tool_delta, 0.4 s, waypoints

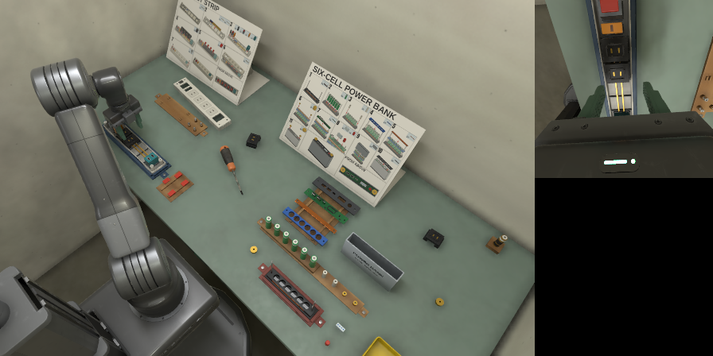R -462 1040 870, -1 100 1, 68 0 73, 60. Base. Camera 1944, 1 84 54, 100 -1 0

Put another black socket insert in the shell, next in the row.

R387613468500499483500 B500500500
